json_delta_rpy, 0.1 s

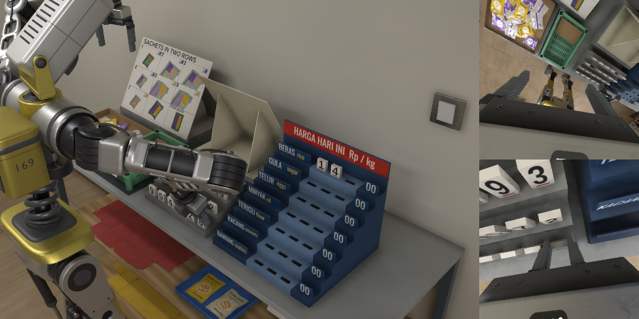R 348 -208 48, 40 1 -92, 1 -100 0, 29. L 403 220 469, 0 0 -100, 30 -95 0, 110. Base. Camera -445 -1208 1043, 59 61 -53, 71 -70 -2

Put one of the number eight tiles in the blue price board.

{"right": {"grip": 0.17}}
